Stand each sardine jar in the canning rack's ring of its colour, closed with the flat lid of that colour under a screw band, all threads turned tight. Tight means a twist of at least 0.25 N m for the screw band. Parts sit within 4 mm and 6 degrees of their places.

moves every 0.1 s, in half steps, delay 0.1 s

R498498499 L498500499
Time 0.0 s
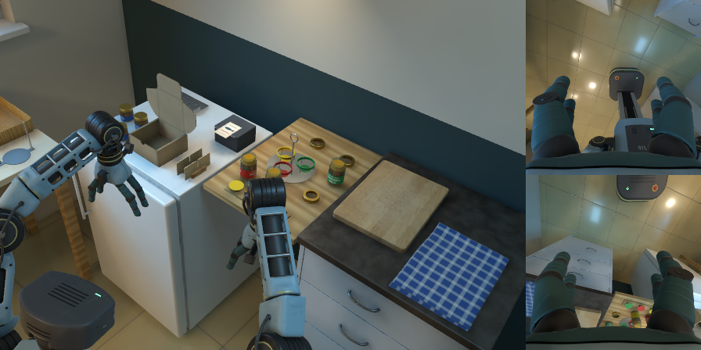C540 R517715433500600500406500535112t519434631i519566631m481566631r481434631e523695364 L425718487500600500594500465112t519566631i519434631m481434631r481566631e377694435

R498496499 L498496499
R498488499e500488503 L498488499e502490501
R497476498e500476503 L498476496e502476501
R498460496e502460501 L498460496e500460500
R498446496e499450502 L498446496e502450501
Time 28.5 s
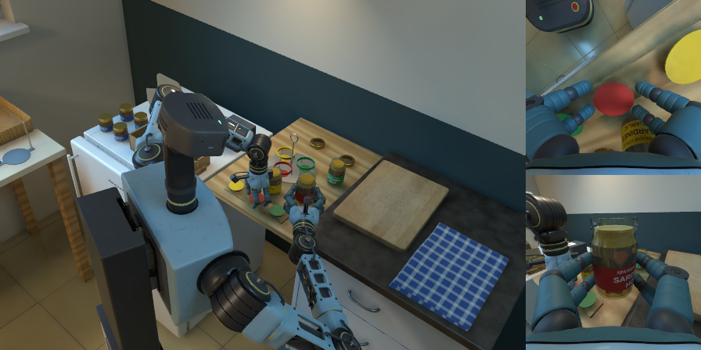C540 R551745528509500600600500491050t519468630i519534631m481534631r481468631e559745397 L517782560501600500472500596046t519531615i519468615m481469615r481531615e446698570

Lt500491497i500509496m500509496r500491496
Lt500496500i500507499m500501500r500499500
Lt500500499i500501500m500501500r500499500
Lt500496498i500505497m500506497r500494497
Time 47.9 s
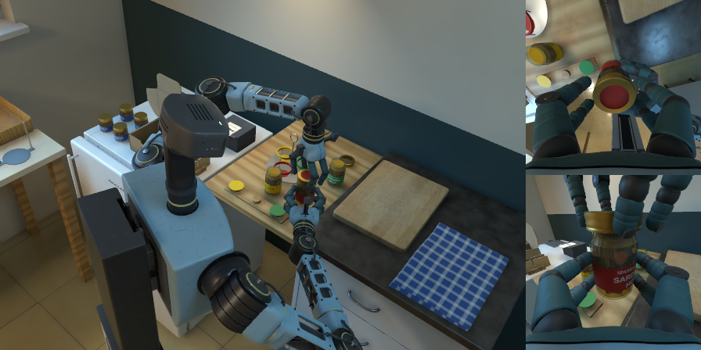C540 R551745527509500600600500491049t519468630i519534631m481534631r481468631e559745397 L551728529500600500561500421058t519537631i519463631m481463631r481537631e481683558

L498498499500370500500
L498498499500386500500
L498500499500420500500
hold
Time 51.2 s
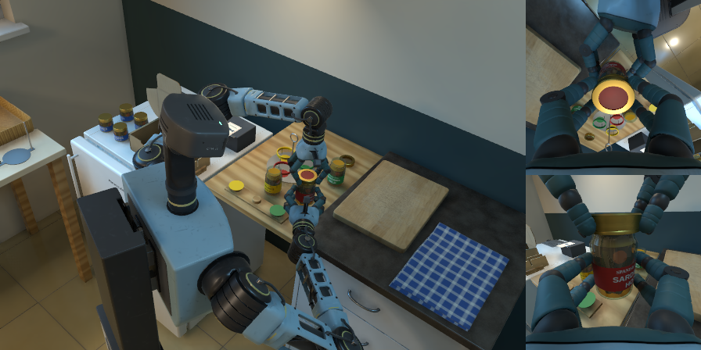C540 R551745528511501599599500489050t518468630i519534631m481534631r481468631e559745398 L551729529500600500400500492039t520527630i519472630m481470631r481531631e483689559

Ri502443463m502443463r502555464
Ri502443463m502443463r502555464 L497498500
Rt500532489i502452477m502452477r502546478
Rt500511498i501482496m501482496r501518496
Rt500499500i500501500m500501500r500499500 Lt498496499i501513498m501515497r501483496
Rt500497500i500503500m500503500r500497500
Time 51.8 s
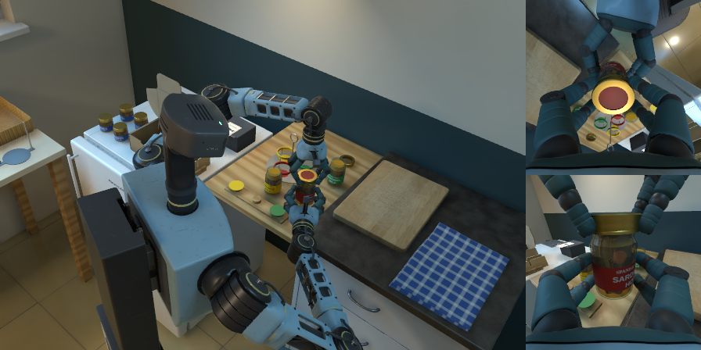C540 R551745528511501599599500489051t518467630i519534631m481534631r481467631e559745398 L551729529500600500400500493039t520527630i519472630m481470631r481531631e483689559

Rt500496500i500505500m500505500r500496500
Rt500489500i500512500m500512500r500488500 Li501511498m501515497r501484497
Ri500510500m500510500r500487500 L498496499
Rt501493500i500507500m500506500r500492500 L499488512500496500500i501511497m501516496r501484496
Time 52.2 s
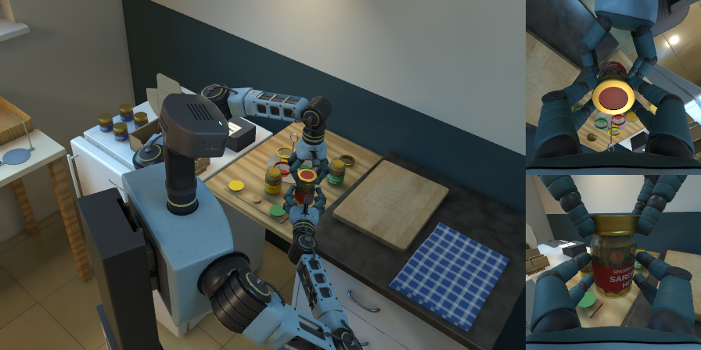C540 R551745527509500600600500491062t518461631i519539631m481540631r481462631e559745397 L551729529499600500400499494039t519527630i519473631m481469631r481531631e483689559

Ri500502500 L501482528501488498500
Rr500501500 L499474557501476498500
L499470584501460498500e478486509
L493476605500434500500i501510497m501515496r501484496e473488512
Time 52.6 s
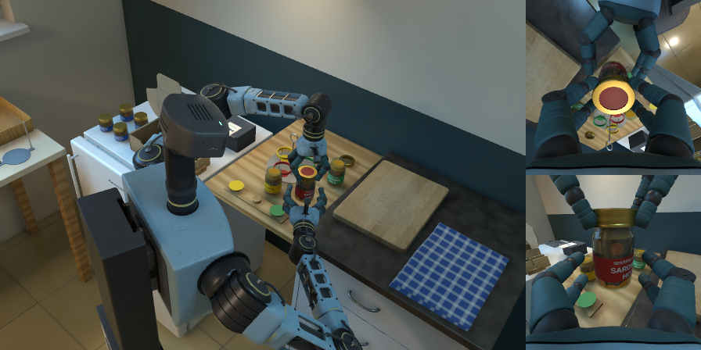C540 R551745527509500600600500491075t519454631i519546631m481546631r481454631e559745397 L552727533500600500401500489039t519528630i519473631m481470631r481531631e482688560

L486484618500408500500i501510498m501515497r501484497
L481498621500388500500i501510498m501515497r501484496
L476508622501378498500
L473518622503376500500i501511498m501515496r501484496
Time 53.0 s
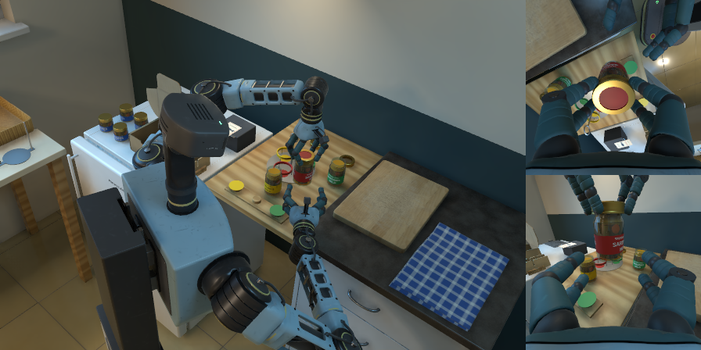C540 R551745528509500600600500491075t519454631i519546631m481546631r481454631e559745397 L551724550500600499413499450039t519528630i519473630m481470631r481531631e477687562

L471524621503376500500i501511497m501516496r501484496
L470528620502376501500i501511497m501516496r501484496
L469528617502376501500i501510497m501515496r501484496
L470532616502374501500i501510498m501515497r501484496
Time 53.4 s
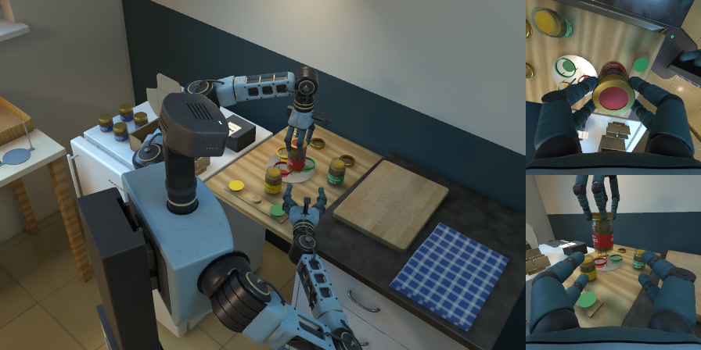C540 R551745528509500600600500491075t519454631i519546631m481546631r481454631e559745397 L547728569500600500463500407039t519528630i519473630m481470631r481531631e472689565

L470536613503376500500i501510498m501515497r501484496
L471544608503376500500i501510498m501515497r501484496
L474550601503382500500i501510498m501516496r501484496
L479554577503404500500i501511498m501516496r501484496
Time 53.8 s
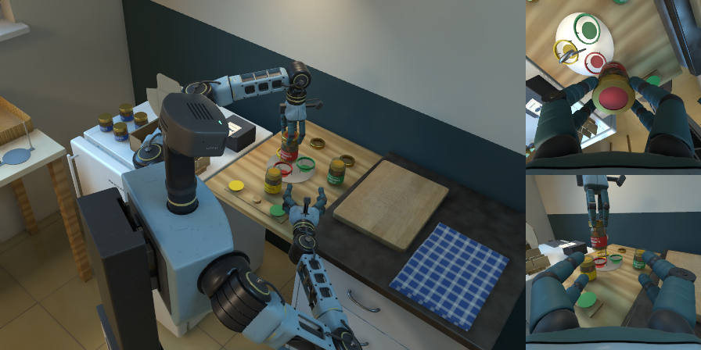C540 R551745528509500600600500491075t519454631i519546631m481546631r481454631e559745397 L542734587500600499529499404039t519528630i519473630m481469631r481531631e470692566

L486554552503430500500i501511498m501516496r501484496
L491546526503460500500i501511498m501515496r501484496
L496536509i501510497m501516496r501484496e503508500
L497522500i501510497m501515496r501484496
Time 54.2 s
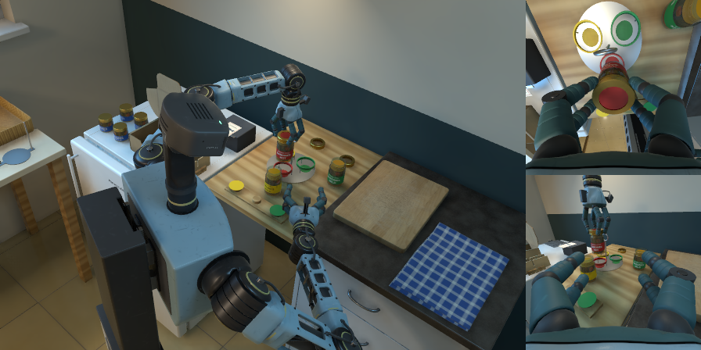C540 R551745528509500600600500491075t519454631i519546631m481546631r481454631e559745397 L540743598500600500567500426039t519528630i519473631m481470631r481531631e470695566

Li502510497m501515496r501484496
Li502510498m502515496r501484496
Li502510498m502515496r502484496
Li502510498m502515497r502484496
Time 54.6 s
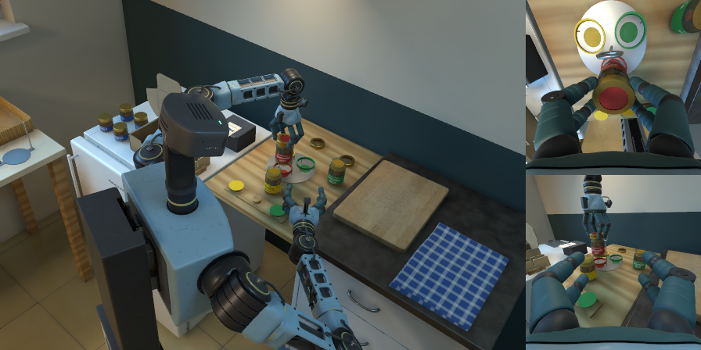C540 R551745528509500600600500491075t519454631i519546631m481546631r481454631e559745397 L540746599500600500569500428039t519528630i519473630m481470631r481531631e470695566

Li502510498m502515497r502484496
Li502510498m502515497r502484496
Li502510498m502516496r502484496
Li502510498m502516496r502484496
L499494494i502510498m502516496r502484496
Li502510498m502516496r502484496
Li502510498m502515496r502484496
Li502510498m502515496r502484496
Li502510498m502515496r502484496
Li502510498m502515497r502484496
Li502510498m502515497r502484496
L498506496i502510498m502515497r502484496
L500524497i502510498m502516496r502484496
L500544497i502510498m502516496r502484496
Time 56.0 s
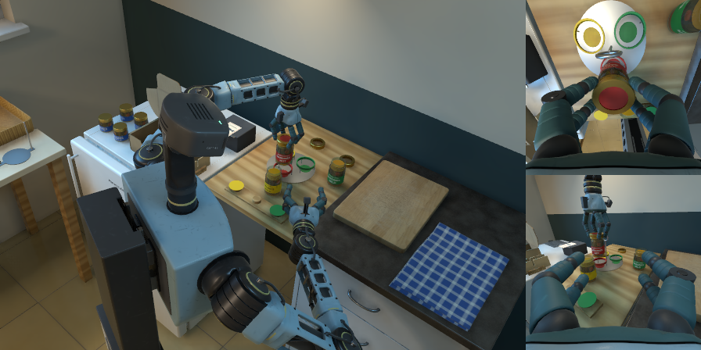C540 R551745528509500600600500491075t519454631i519546631m481546631r481454631e559745397 L540746599500600500569500428039t519528630i519473630m481469631r481531631e470695566

L500558497i502510498m502516496r502484496
L500560497i502510498m502516496r502484496
L498556496i502510498m502516496r502484496
L498540496i502510498m502516496r502484496
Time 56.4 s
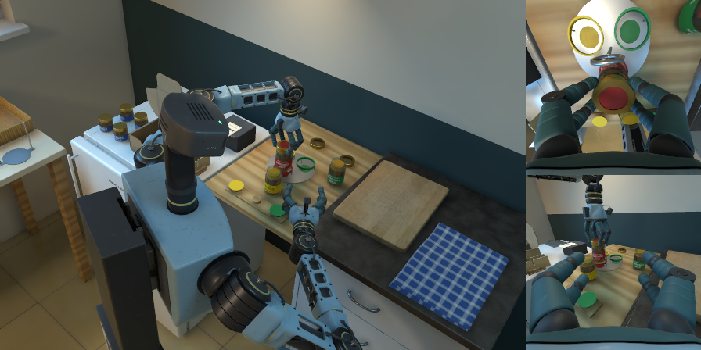C540 R551745528509500600600500491075t519454631i519546631m481546631r481454631e559745397 L540754599500600500569500428039t519528630i519473630m481469631r481531631e470699566

L498524496i502510498m502516496r502484496
Li502510498m502516496r502484496
Li502510498m502516496r502484496
Li502510498m502515496r502484496
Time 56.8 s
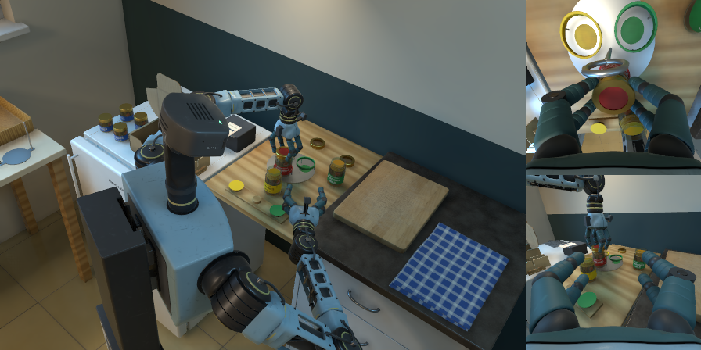C540 R551745528509500600600500491075t519454631i519546631m481546631r481454631e559745397 L540760599500600500569500428039t519528630i519473630m481469631r481531631e470701567

Li502510498m502515497r502484496
Li502510498m502515497r502484496
L498498496t499497500i501505499m501508499r501492499
Lt500501500i500501500m500501500r500500501
Lt500502500i500498500m500498500r500502500
Lt500504500i500496500m500496500r500504500
L500490497500498500500t500508500i500490500m500493500r500507500
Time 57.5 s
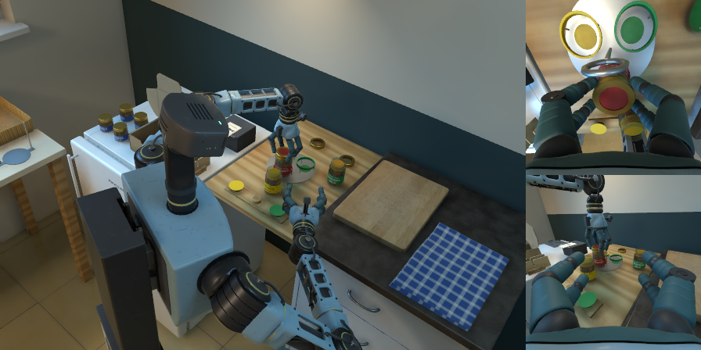C540 R551745528509500600600500491075t519454631i519546631m481546631r481454631e559745397 L540760599500600500569500428042t519529630i519471631m481468631r481534631e470701567

L500474497t500510500i500489500m500492500r500507500
L498456496500486500500t499506500i500493500m500496500r500503500
L496442492500468500500t499502501m500499500
L491446478500456500500r500499500
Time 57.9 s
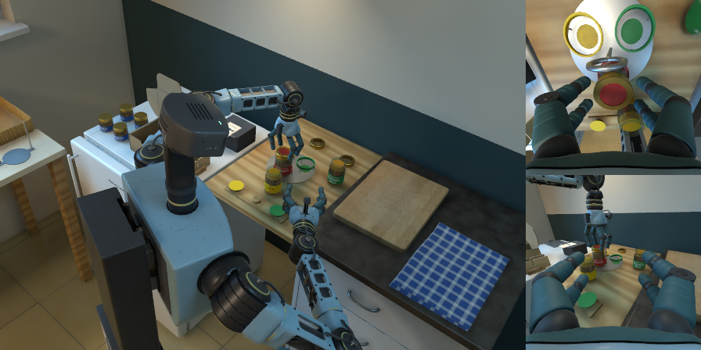C540 R551745528509500600600500491075t519454631i519546631m481546631r481454631e559745397 L540756599500600500572500430060t519538630i519462631m481461631r481539631e470700567

L484464458500454500500
L472486431500452500500
L461504405500444500500
L456514396500444500500
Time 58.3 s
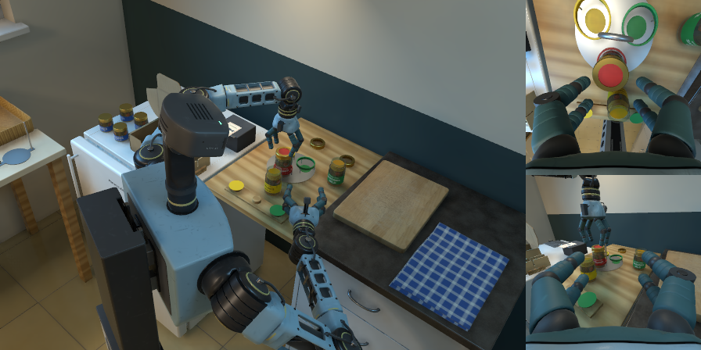C540 R551745528509500600600500491075t519454631i519546631m481546631r481454631e559745397 L538751592500600500587500450060t518538631i519462631m481461631r481539631e466697568

L459516401500452500500
L467514420497470500500
L476512442497488500500
L485508461
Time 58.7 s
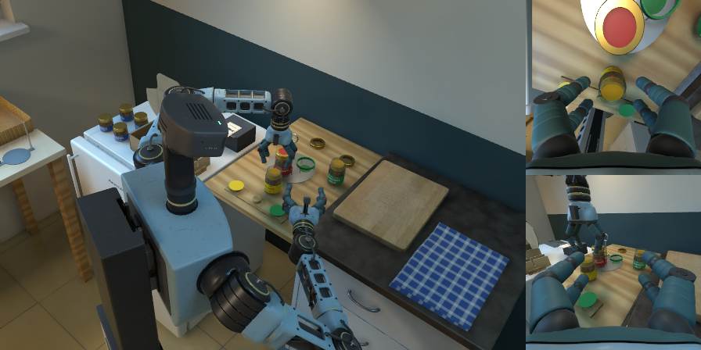C540 R551745528509500600600500491075t519454631i519546631m481546631r481454631e559745397 L532753578501600501596500472060t518538631i519462631m481461631r481539631e456698570

hold
L494502488
hold
hold
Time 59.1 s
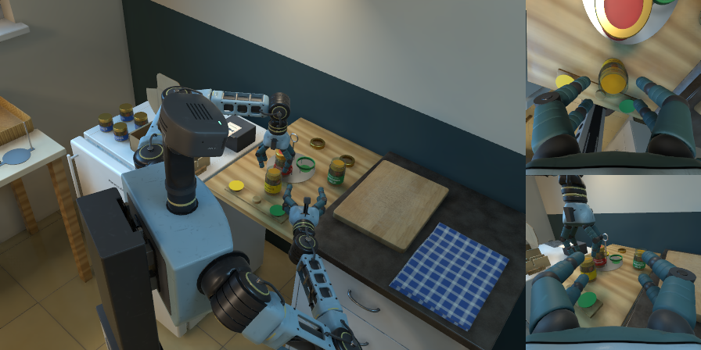C540 R551745528509500600600500491075t519454631i519546631m481546631r481454631e559745397 L530754575500600500596500472060t518538631i519462631m481461631r481539631e454699570

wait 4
L501498498
hold
hold
hold
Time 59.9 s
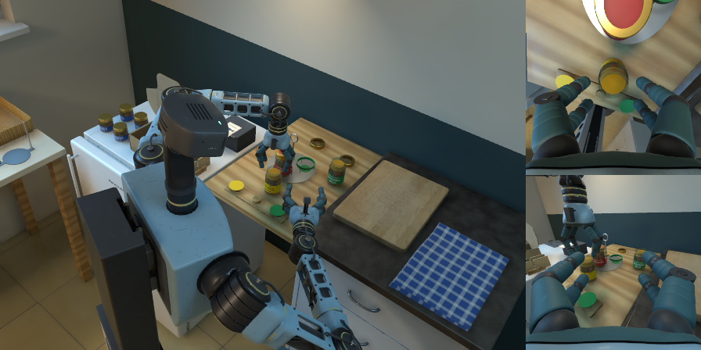C540 R551745528509500600600500491075t519454631i519546631m481546631r481454631e559745397 L531754575500600500596500472060t518538631i519462631m481461631r481539631e454699570

hold
L498518499
L498536499
L498548499502500501500
L500548497e508510499
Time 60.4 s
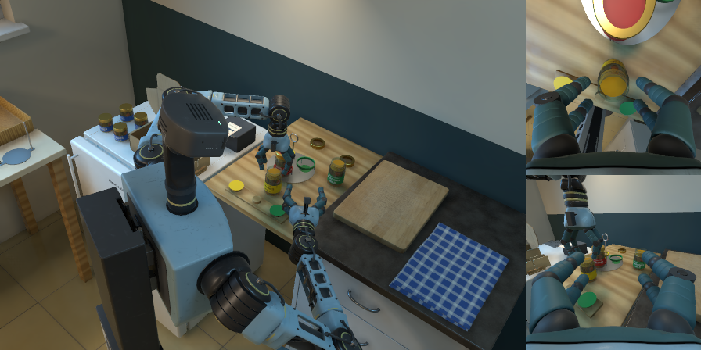C540 R551745528509500600600500491075t519454631i519546631m481546631r481454631e559745397 L531758575500600500596500472060t518538631i519462631m481461631r481539631e454700570

L498536496e506504499
hold
hold
hold
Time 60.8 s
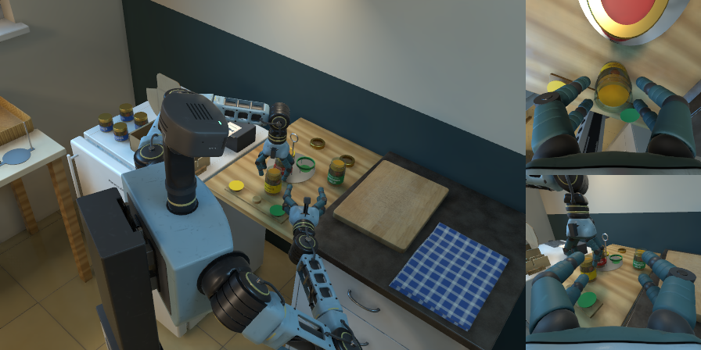C540 R551745528509500600600500491075t519454631i519546631m481546631r481454631e559745397 L530763575500600500596500472060t518538631i519462631m481461631r481539631e454701570

L498498499
hold
Lt500494500i500506500m500506500r500494500
Lt500488500i500512500m500512500r500488500
Lt500488500i500512500m500512500r500488500
Li500512500m500512500r500488500
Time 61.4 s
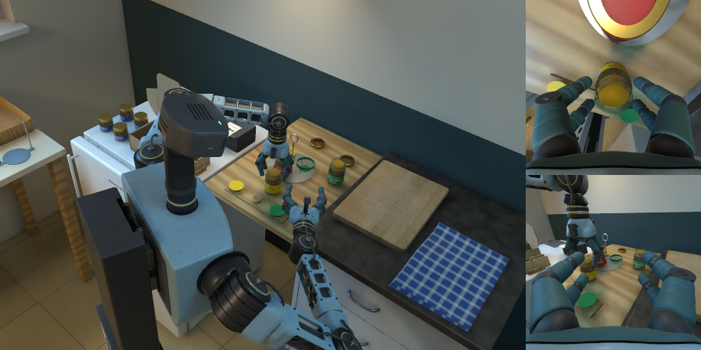C540 R551745528509500600600500491075t519454631i519546631m481546631r481454631e559745397 L530763575500600500596500472050t518533631i519466631m481466631r481534631e454701570

Lt500494500i500505500m500505500r500495500
Lt500499500i500504500m500505500r500495500
Lt500486496i500518495m500519494r500480494
Lt500474489i500536483m500537482r500463482
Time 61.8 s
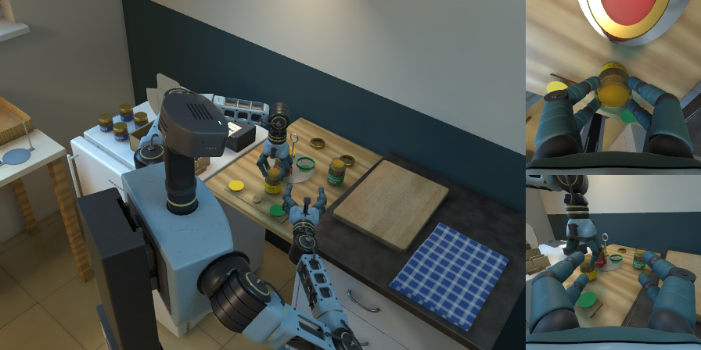C540 R551745528509500600600500491075t519454631i519546631m481546631r481454631e559745397 L530763575500600500596500472035t518525632i519475631m481474631r481526631e454701570

Lt500469485i500541476m500542475r500458475
Lt500476489i500535481m500536481r500464481
Lt499480492i500531485m500532485r500469485
Lt499482493i500529486m500530486r500471486
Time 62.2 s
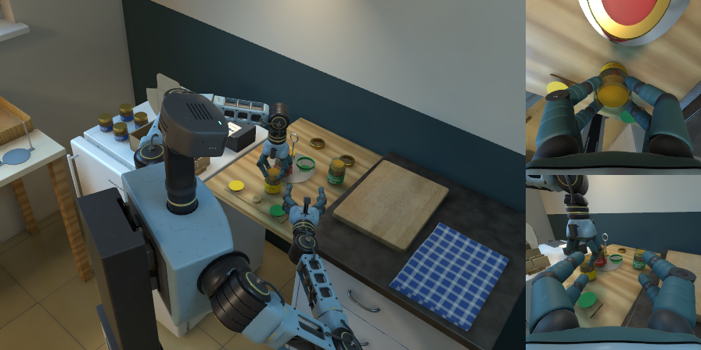C540 R551745528509500600600500491075t519454631i519546631m481546631r481454631e559745397 L530764575500600500596500472028t520521630i519478630m481477630r481522630e454701570

Li500528488m500529488r500472488
Lt499483494i500527488m500528488r500473488
Lm500527488
Li500526489r500474489
L499494494t499484494m500527489
hold
hold
L500496497
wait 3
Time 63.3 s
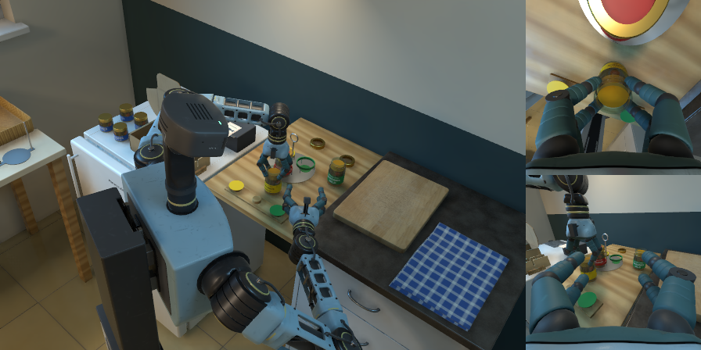C540 R551745528509500600600500491075t519454631i519546631m481546631r481454631e559745397 L530763575500600500596500472028t519522630i519477630m481477631r481522630e454701570

L506486489500504500500
L514474478i501527488m501528488r501473488
L529452459500500500500
L541436443500492500500
L551418429500484500500
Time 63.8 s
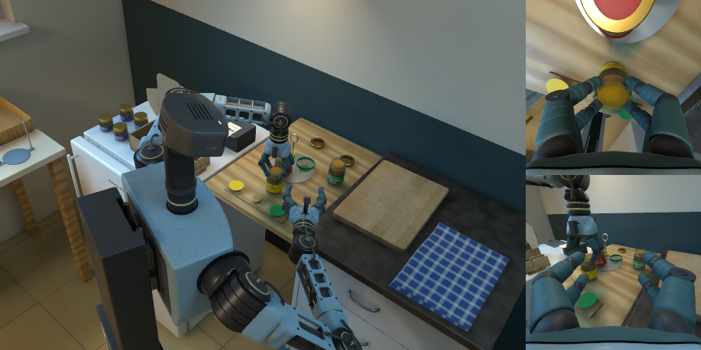C540 R551745528509500600600500491075t519454631i519546631m481546631r481454631e559745397 L532761573500600500596500471028t519522630i519477630m481477631r481522630e456700570

L559408419500480500500
L561402413500476500500
L560402407500476500500
L558406401500476500500
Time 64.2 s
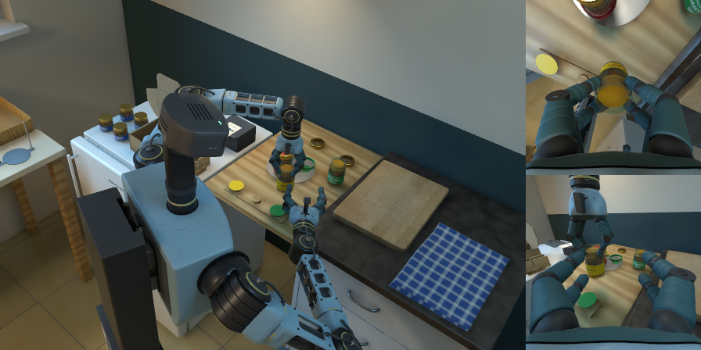C540 R551745528509500600600500491075t519454631i519546631m481546631r481454631e559745397 L541748562500600500598500480028t519522630i519477630m481477631r481522630e464696568

L551414393498478499500e571458466
L541428386498482499500i501527488m501528488r501473488e565458464
L530444384i501527488m501528488r501473488
L516464396i501527488m501528488r501473488
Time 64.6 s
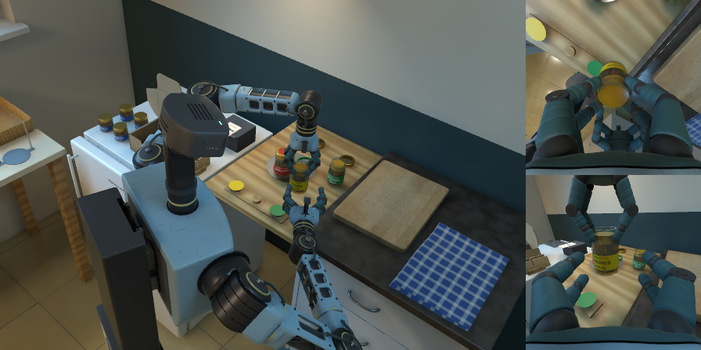C540 R551745528509500600600500491075t519454631i519546631m481546631r481454631e559745397 L549735546500600500600500492028t519522630i519477630m481477631r481522630e475689563

L504480415500502500500i501527488m501528487r501473488
L497490438500506500500i502527488m502528488r502473488
L495494454500508500500i502527488m502528488r502473488
L496496472i502527488m502528488r502473488
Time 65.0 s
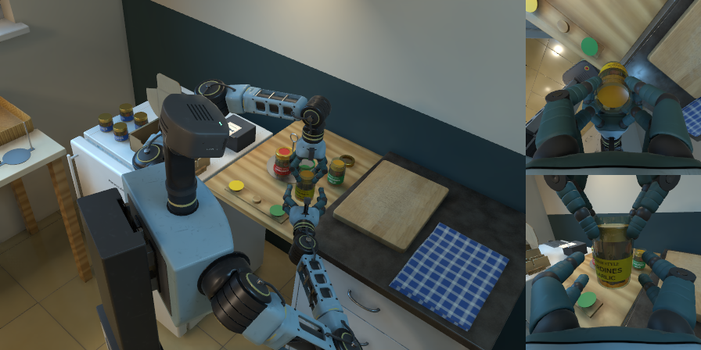C540 R551745527509500600600500491075t519454631i519546631m481546631r481454631e559745397 L551730532500600500600500493028t519522630i519477630m481477631r481522630e481686560

Li502527488m502528488r502473488
Li502527488m502528488r502473488
Li502527488m502528488r502473488
Li502527488m502528488r502473488
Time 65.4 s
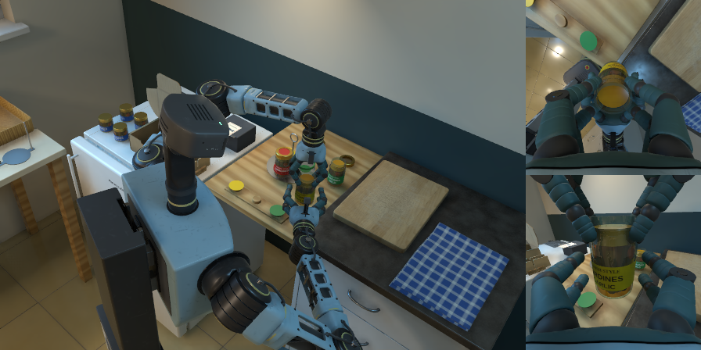C540 R551745527509500600600500491075t519454631i519546631m481546631r481454631e559745397 L551730529500600500600500491028t519522630i519477630m481477631r481522630e482686559

Lt498484495i502527488m502528488r502473488
Li502527488m502528488r502473489
Li502527488m502528488r502473489
L497498498i502527488m502528488r502473489
L496500499i502526488m502527488r502474488
Li502526489m502527489r502474489
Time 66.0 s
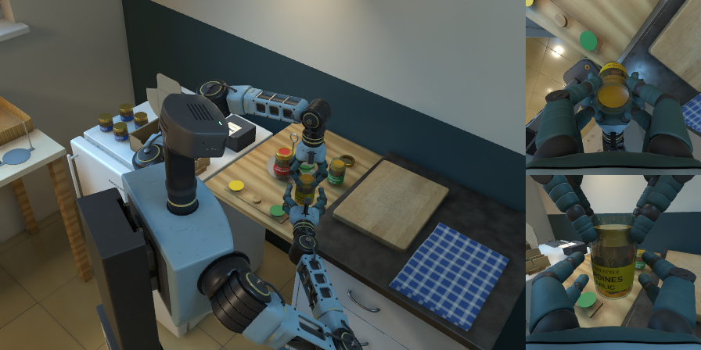C540 R551745527509500600600500491075t519454631i519546631m481546631r481454631e559745397 L551730529500600500600500491029t519523630i519478630m481477631r481523631e482686559

Lt499484495i502526489m502527489r502474489
Li502526489m502527489r502474489
L498496499i502525489m502526489r502474489
Li502525489m502526489r502474489
Li502525489m502526489r502475489
Rt500513501i500488500m500488500r500512500 Li502525489m502526489r502475489
Li502525489m502526489r502475489
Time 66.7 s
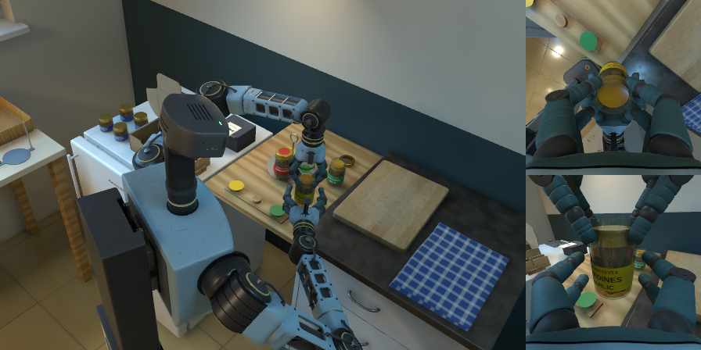C540 R551745527509500600600500491075t519454631i519546631m481546631r481454631e559745397 L551731529500600500600500491029t519523630i519478630m481477631r481523631e481686559

Rt500512500i500489500m500488500r500511500 Li502525489m502526489r502474489
Rt500511500i500488500m500488500r500512500 Li502525489m502527489r502474489
Rt500508498i500489498m500489498r500511498 Li502525489m502527489r502474489
Rt500524493i500464488m500464488r500535488 Li502525489m502526489r502474489
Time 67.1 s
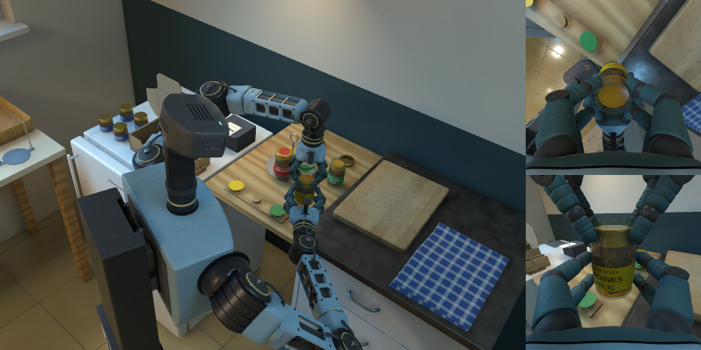C540 R551745527509500600600500491052t519466631i519535631m481535631r481466631e559745397 L551731529500600500600500491029t519523630i519478630m481477631r481523631e481686559

Rt500538483i500446470m500446470r500553470 Li502525489m502526489r502474489
Rt500542480i500442464m500442464r500557464 Li502525489m502526489r502474489
Rm500443463 Li502525489m502526489r502474489
Rt500540481i500443463 Li502525489m502526489r502474489
Li502525489m502526489r502474489
Li502525489m502526489r502474489
Li502525489m502526488r502474489
Li502525489m502526488r502474489
Li502525489m502526489r502474489
L497498498t499487497i502521492m502521492r502479492
Lt499500502i502507500m502508500r502492500
Lt499518504i501482505m501488504r501516504
Lt500532502i500462502m500467503r500535502
L498500499t500534500i500463500m500462500r500540499
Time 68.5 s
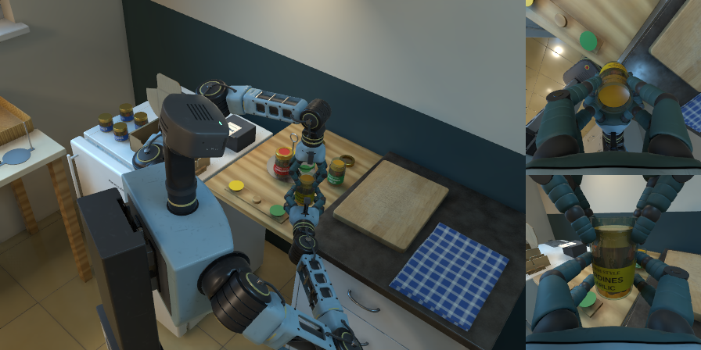C540 R551745528509500600600500491049t519468630i519534631m481534631r481468631e559745397 L551730529500600500600500491036t518528633i519476632m481476632r481526632e481686559

Lt501525497m500470498
Lt500514497i500484497m500481497
Lm500490498r500506498
hold
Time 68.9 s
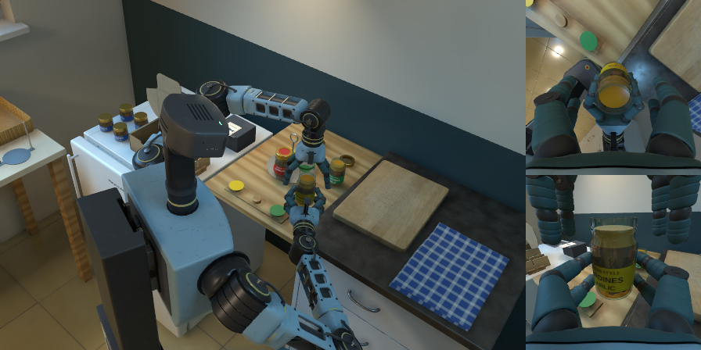C540 R551745527509500600600500491049t519468630i519534631m481534631r481468631e559745397 L551731529500600500600500491107t519563632i519440632m481439633r481564632e481686559

L497490498t500489499i500510499m500510499r500489499
L497474498
L496454502500496500500t500490499i500511499r500489499
L494438511500492500500t500489499i500510499m500509499r500490499
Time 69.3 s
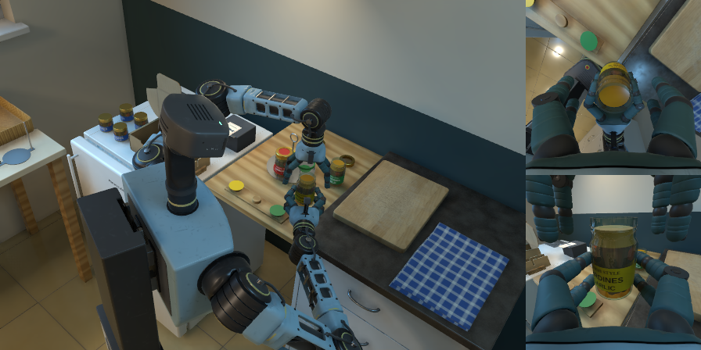C540 R551745527509500600600500491049t519468630i519534631m481534631r481468631e559745397 L551730529500600500600500491098t518556632i519442632m481442632r481558632e481686559

L491444526500488500500t500488496i500511498m500510499r500488498
L483464545500484500500t500487491i500512493m500511497r500488493
L477500568501480498500t500492491i500514487m500512490r500486487
L469538592501474498500t500494492i500507491m500509491r500494491
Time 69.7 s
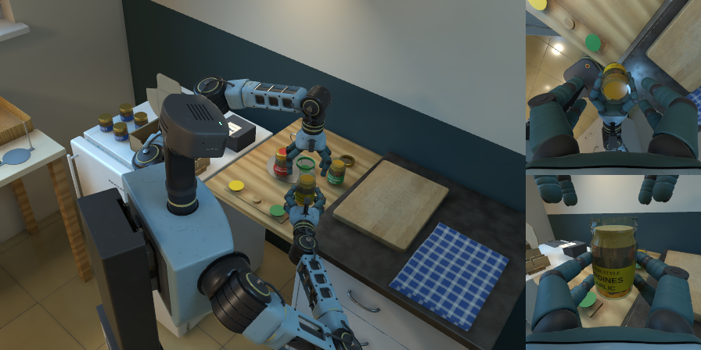C540 R551745527509500600600500491049t519468630i519534631m481534631r481468631e559745397 L550721532500600500600500496071t518542627i519455629m481453631r481545629e480683559

L456568605500472500500t500496494i500506492m500506491r500495492
L442590609500470500500t500499499i500500499m500502498r500500499
L427602603500472500500t500494499i500509498m500509499r500490498
L413608592502476501500t500499499i500501499m500502497r500499499
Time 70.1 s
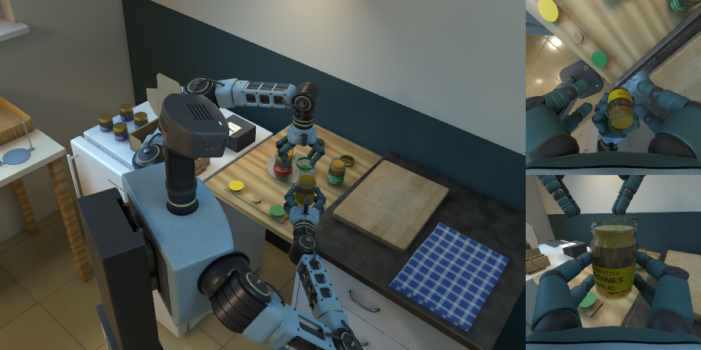C540 R551745527509500600600500491049t519468630i519534631m481534631r481468631e559745397 L545729547500600499599500510056t518536619i519464619m481463621r481537619e471688565

L398610578502480501500t500495498i500507498m500507498r500492498
L388608566502482501500t500492497i500513496m500513496r500487496
L382608556500482500500t500502499i500497499m500498498r500503499
L379606551500480500500t500505500
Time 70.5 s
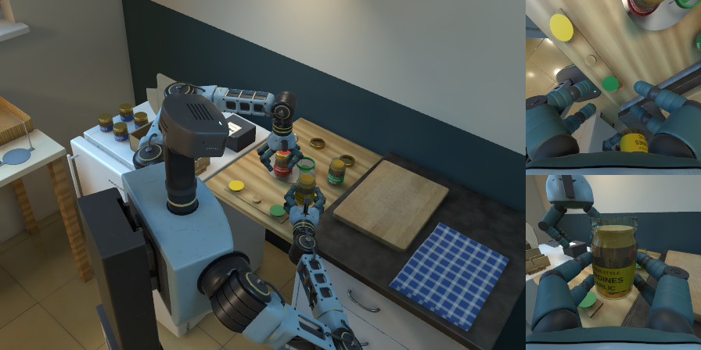C540 R551745528509500600600500491049t519468630i519534631m481534631r481468631e559745397 L531746561500600500597500522043t518531617i519471618m481470619r481529618e454696570

L381604548500480500500t500506501i500491501
L383600545502478501500
L397590540502478501500
L414572531502480501500
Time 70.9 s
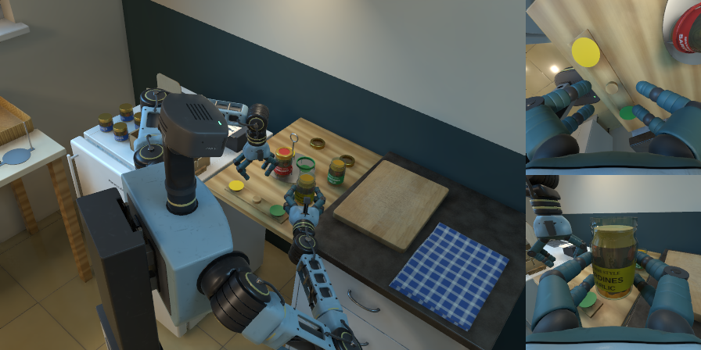C540 R551745528509500600600500491049t519468630i519534631m481534631r481468631e559745397 L512763570501600500595499532053t518535618i519466618m481466618r481535617e435702570

L436554522502484501500
L455536513
L471522508500494500500
L485512504500496500500
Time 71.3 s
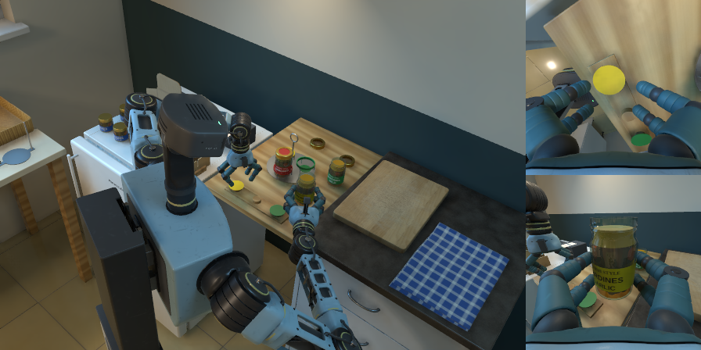C540 R551745528509500600600500491049t519468630i519534631m481534631r481468631e559745397 L501773574500600500591500541054t518535618i519465618m481465618r481535617e426704567

hold
hold
hold
hold
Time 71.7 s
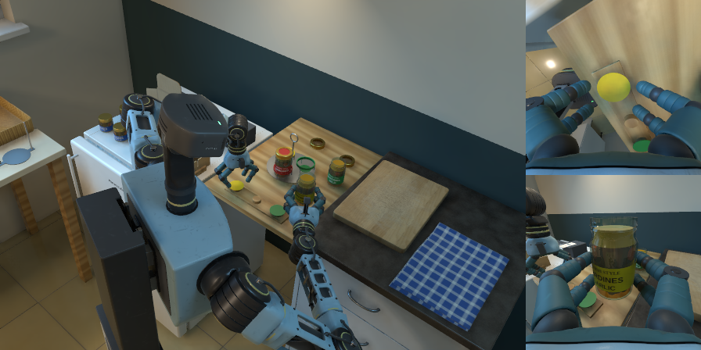C540 R551745528509500600600500491049t519468630i519534631m481534631r481468631e559745397 L499775575500600500590500543054t518535618i519465618m481465618r481535617e424704567

Rt500540483
hold
L500496497
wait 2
L500514497
L500530497
L500540497
L498540499
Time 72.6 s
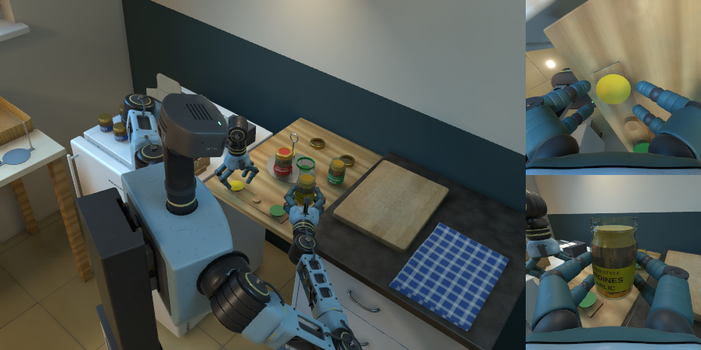C540 R551745528509500600600500491049t519468630i519534631m481534631r481468631e559745397 L499777575500600500590500543054t518535618i519465618m481465618r481535617e425704567

L498528499500500500500
hold
hold
hold
